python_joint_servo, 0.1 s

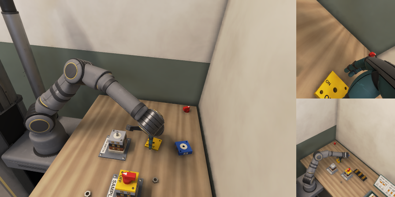R joints -27 38 -52 85 66 85 -113, 516 29 872, 0 0 -100, 23 97 0, 76, tips 13 -5 105, 18 84 105, 3 84 105. Torso joints 414. Base. Camera 526 -449 1402, -8 82 -57, 99 13 6
arm.servo_j([-0.468, 0.663, -0.912, 1.488, 1.156, 1.481, -1.979])
arm.gripper.move(0.076)
arm.move_thumb(0.013, -0.005, 0.105)
arm.move_index(0.018, 0.084, 0.105)
arm.move_middle(0.003, 0.084, 0.105)
torso.move(0.414)
base.move(0.000, 0.000, 0.000)

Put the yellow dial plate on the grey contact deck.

arm.servo_j([-0.462, 0.695, -0.901, 1.513, 1.182, 1.454, -2.021])
arm.move_thumb(0.013, -0.006, 0.105)
torso.move(0.415)
